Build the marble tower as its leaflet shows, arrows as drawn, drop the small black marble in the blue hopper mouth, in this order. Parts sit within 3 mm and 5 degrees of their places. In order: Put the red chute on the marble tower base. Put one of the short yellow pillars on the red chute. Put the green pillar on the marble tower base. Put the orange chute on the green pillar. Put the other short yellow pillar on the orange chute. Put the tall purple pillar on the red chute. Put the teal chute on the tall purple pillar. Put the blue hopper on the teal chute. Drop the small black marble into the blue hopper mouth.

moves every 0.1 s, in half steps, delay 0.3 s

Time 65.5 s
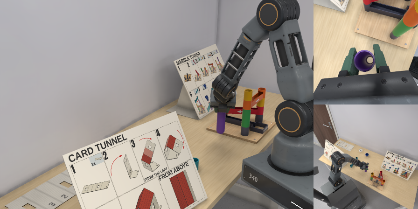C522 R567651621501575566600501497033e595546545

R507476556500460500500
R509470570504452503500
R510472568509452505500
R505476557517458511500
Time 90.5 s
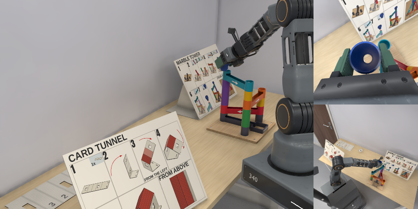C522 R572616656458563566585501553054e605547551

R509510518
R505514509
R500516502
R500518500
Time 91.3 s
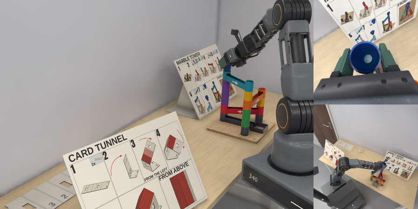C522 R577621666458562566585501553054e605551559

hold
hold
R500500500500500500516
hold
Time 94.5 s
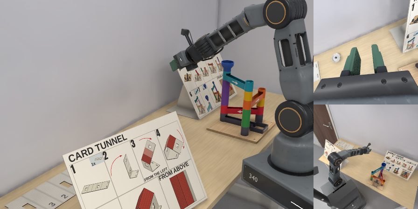C522 R515615627446556563576501565027e590546542

R429572463498498500500
R429574463
R431572463498500498500
R429574461496500497500
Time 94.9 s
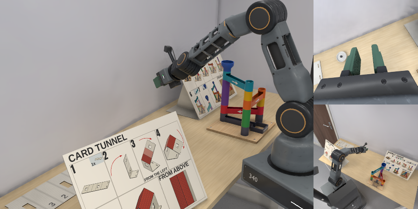C522 R499631618446557562576501565027e577552546

R429574463496500497500
R431574463496500497500
R431574463496502497500
R433572465494502497500
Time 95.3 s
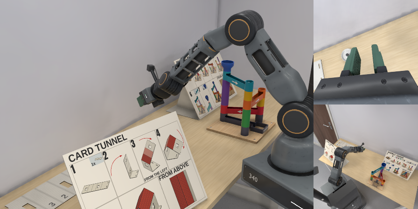C522 R483647610447559561576501565027e562563548

R438570470495502495500
R445564477
R456552485498502498500
R474534496498502500500
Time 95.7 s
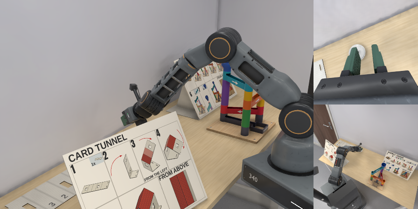C522 R469662602449562560576501564027e551574548

R488516500
R496506501
hold
hold
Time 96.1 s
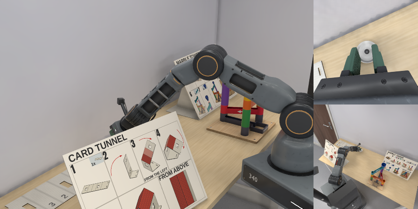C522 R459674599451564559578501563027e543587547

hold
R497506504
R495518509
R490530515
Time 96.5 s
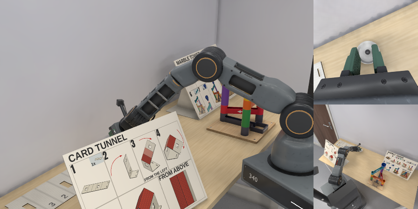C522 R459675599451564559577501563027e543587547

R485538516
R488536514
R490530511
R495518507
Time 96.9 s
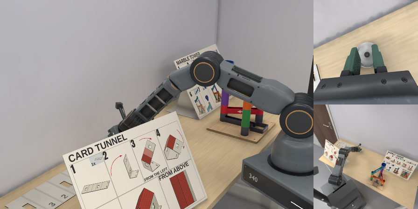C522 R456681602451564559577501563027e540594549

R498510502
R500504500
hold
hold
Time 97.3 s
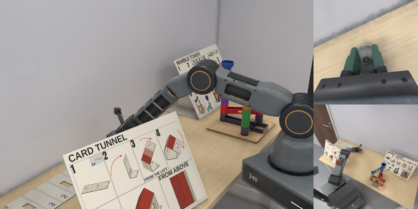C522 R455685604451564559577501563027e539598550

R500500500500500500495
hold
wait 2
R500498500500500500495
hold
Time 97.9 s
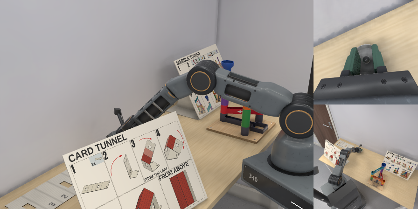C522 R455686604451564559577501563024e539599550

R500500500500500500495
hold
R500500500500500500495
hold
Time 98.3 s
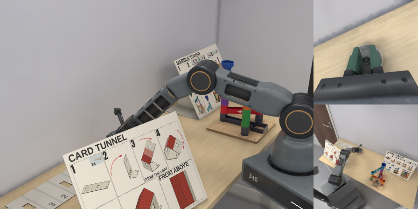C522 R455685604451564559577501563015e539599550

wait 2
R500492500
R502480500
R508464503500498500500
R519448507
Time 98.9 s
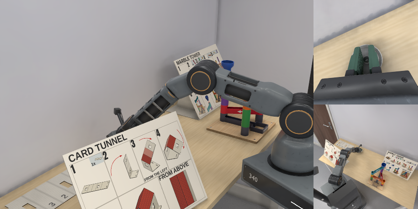C522 R455685604451564559577501563015e539598550

R534436515500498500500
R547428522502496500500
R558424527502494502500
R564424530502494502500
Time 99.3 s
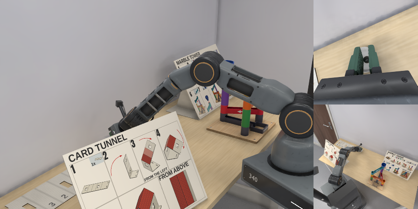C522 R459674605450564559576501564015e544588551

R568424531
R568424531500496500500
R568426531500494500500
R568424531502496500500
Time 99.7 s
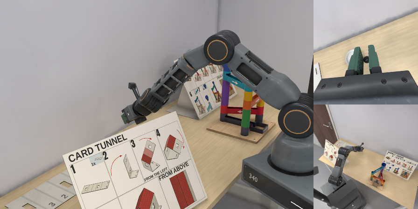C522 R473657612447562558574501567015e556571552

R568424531502496500500
R568424531500496500500
R568424533500496500500
R568426533
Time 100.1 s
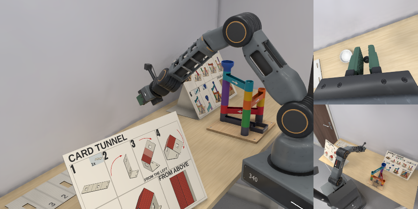C522 R488640618444561556571500570015e570558551

R568424533500498500500
R570426531500498500500
R572432531
R574440534
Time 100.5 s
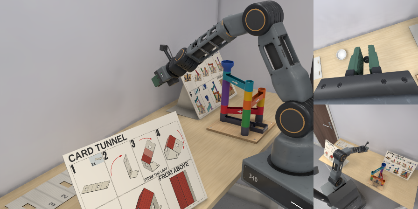C522 R504623626442561555569501572015e584550547

R579456539
R585472540498502500500
R592486543498504500500
R596496543500506498500
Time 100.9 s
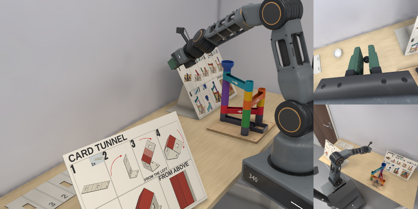C522 R521609633442561554569500573015e594545543

R596500545500506498500
R596502543498506500500
R598502544498508500500
R598500546500508498500
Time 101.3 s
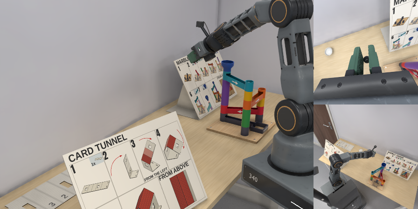C522 R542607643445562556571500570015e600545543

R598500546498506498500
R594502543498506498500
R583506537498506498500
R570506531
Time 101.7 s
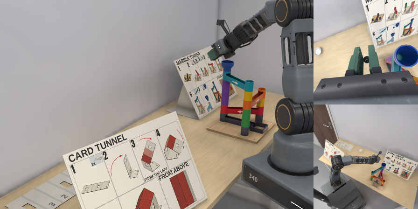C522 R561607652447562558574501567015e604545546

R547506522500504498500
R526506512
R511504506500502500500
hold
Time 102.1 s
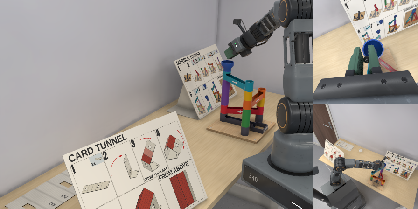C522 R578608660450563559576501565015e607547551

hold
hold
hold
R495502505
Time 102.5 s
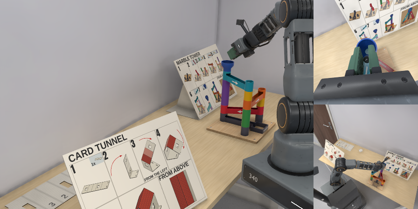C522 R581609661451563559577500564015e608547552

R490504511
R485510518
R480514523
R482518522
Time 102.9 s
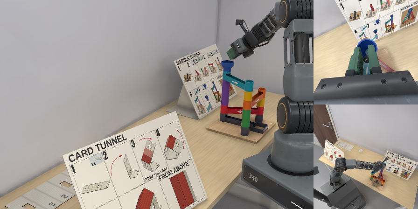C522 R580609661451563559577500564015e608547553

R488520512
R495514505
R500508502
R500504500
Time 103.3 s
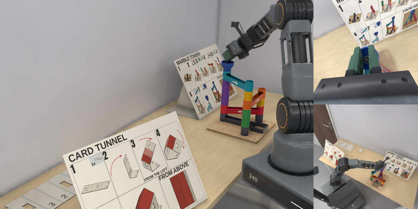C522 R576613666451564559577500564015e607550558

hold
hold
hold
R500500500500500500510
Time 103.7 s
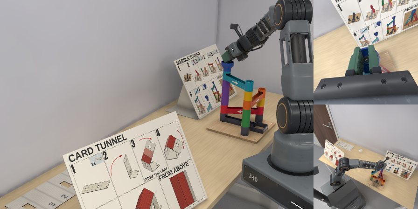C522 R576615666451563559577500564015e606550559

hold
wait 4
R500496498
R503490496
R510482489500502500500
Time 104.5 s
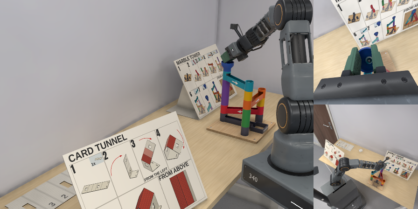C522 R576615666451563559577500564025e606550559

R517474480500504500500
R527466468500510500516
R539464456500516500500
R549464445500520500530
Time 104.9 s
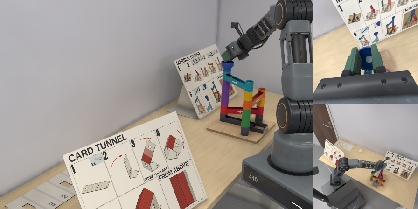C522 R577613665451564560578500563025e607549557

R556468438500524500500
R559476434500528500522
R561484431498530500500
R557492436498528498500
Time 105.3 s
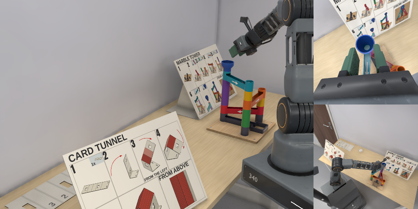C522 R587604654459563566585501552042e609543539

R551498445498524498500
R537502459500518500500
R526502474500512500500
R514500486498506500500
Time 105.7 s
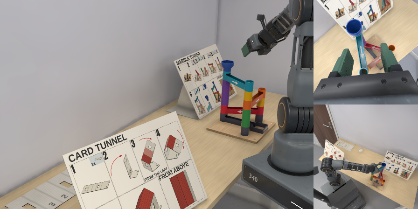C522 R600601640474563573594500533060e609541522

hold
hold
hold
hold
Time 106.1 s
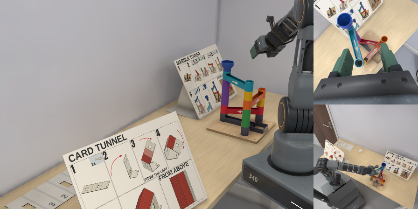C522 R605601634480564574597501525060e609541518

hold
hold
hold
hold
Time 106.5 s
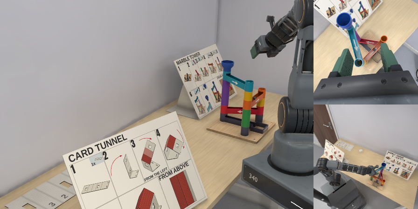C522 R605601635480564574597501526060e609541518

hold
hold
hold
hold
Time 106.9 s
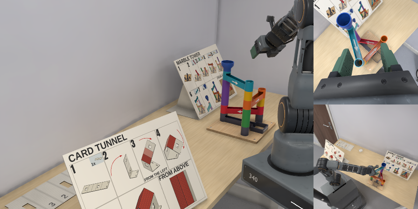C522 R604601635480564574597501526060e609541518

hold
hold
hold
hold
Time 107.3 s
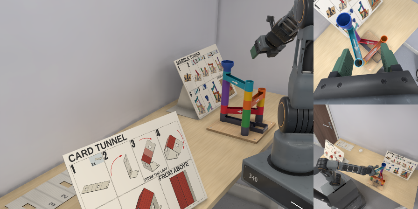C522 R604601635480564574597501526060e609541518

hold
hold
hold
hold
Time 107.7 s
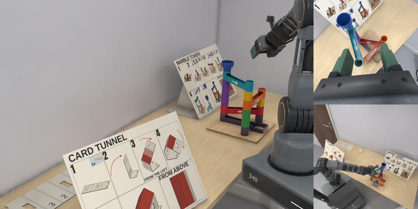C522 R604601635480564574597501526060e609541518

hold
hold
hold
hold
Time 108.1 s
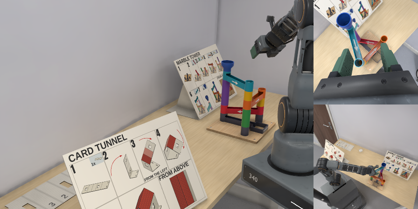C522 R604601635480564574597501526060e609541518

hold
hold
hold
hold
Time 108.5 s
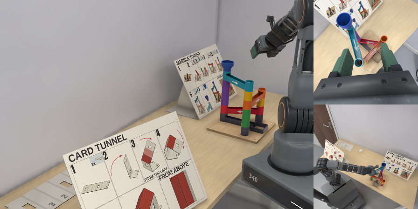C522 R604601635480564574597501526060e609541518

hold
hold
hold
hold
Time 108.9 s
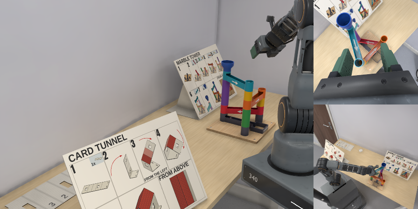C522 R604601635480564574597501526060e609541518

hold
hold
hold
hold
